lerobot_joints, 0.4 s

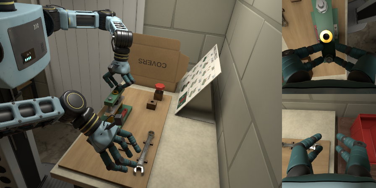R joints 91 74 -110 128 -154 59 -6, 530 -288 992, 76 -9 -65, -12 -99 0, 35, tips 19 -25 131, 19 26 131, -19 26 131, -19 -25 131. L joints 87 40 -90 110 -87 81 -129, 422 80 992, -6 -16 -98, -95 31 0, 23, tips 19 20 109, 19 -19 109, -19 -20 109, -19 20 109. Torso joints 740. Base. Camera 563 -669 1443, -4 85 -52, 99 9 7
{"right_j1.pos": 91.3, "right_j2.pos": 74.2, "right_j3.pos": -110.3, "right_j4.pos": 127.9, "right_j5.pos": -153.5, "right_j6.pos": 58.8, "right_j7.pos": -6.2, "right_grip.pos": 31, "right_thumb_x.pos": 18.5, "right_thumb_y.pos": -25.3, "right_thumb_z.pos": 131.0, "right_index_x.pos": 18.6, "right_index_y.pos": 25.6, "right_index_z.pos": 131.3, "right_middle_x.pos": -18.6, "right_middle_y.pos": 26.0, "right_middle_z.pos": 131.4, "right_ring_x.pos": -18.6, "right_ring_y.pos": -25.4, "right_ring_z.pos": 131.2, "left_j1.pos": 86.7, "left_j2.pos": 40.3, "left_j3.pos": -89.6, "left_j4.pos": 109.5, "left_j5.pos": -86.7, "left_j6.pos": 81.4, "left_j7.pos": -129.3, "left_grip.pos": 21, "left_thumb_x.pos": 18.6, "left_thumb_y.pos": 20.1, "left_thumb_z.pos": 109.1, "left_index_x.pos": 18.6, "left_index_y.pos": -19.2, "left_index_z.pos": 109.0, "left_middle_x.pos": -18.6, "left_middle_y.pos": -19.9, "left_middle_z.pos": 109.2, "left_ring_x.pos": -18.6, "left_ring_y.pos": 20.0, "left_ring_z.pos": 109.2, "t1.pos": 740.4, "forward.pos": 0.0, "left.pos": 0.0, "turn_left.pos": 0.0}

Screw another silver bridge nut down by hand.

{"right_j1.pos": 91.2, "right_j2.pos": 74.1, "right_j3.pos": -110.3, "right_j4.pos": 127.8, "right_j5.pos": -153.6, "right_j6.pos": 58.7, "right_j7.pos": -6.1, "right_grip.pos": 31, "right_thumb_x.pos": 18.5, "right_thumb_y.pos": -25.9, "right_thumb_z.pos": 131.5, "right_index_x.pos": 18.6, "right_index_y.pos": 26.8, "right_index_z.pos": 131.5, "right_middle_x.pos": -18.6, "right_middle_y.pos": 26.7, "right_middle_z.pos": 131.6, "right_ring_x.pos": -18.6, "right_ring_y.pos": -25.3, "right_ring_z.pos": 131.3, "left_j1.pos": 87.4, "left_j2.pos": 40.8, "left_j3.pos": -90.7, "left_j4.pos": 113.1, "left_j5.pos": -97.3, "left_j6.pos": 79.7, "left_j7.pos": -62.6, "left_grip.pos": 22, "left_thumb_x.pos": 18.6, "left_thumb_y.pos": 20.6, "left_thumb_z.pos": 109.3, "left_index_x.pos": 18.6, "left_index_y.pos": -20.2, "left_index_z.pos": 109.4, "left_middle_x.pos": -18.6, "left_middle_y.pos": -20.4, "left_middle_z.pos": 109.3, "left_ring_x.pos": -18.6, "left_ring_y.pos": 20.8, "left_ring_z.pos": 109.1, "t1.pos": 741.1, "forward.pos": 0.0, "left.pos": 0.0, "turn_left.pos": 0.0}
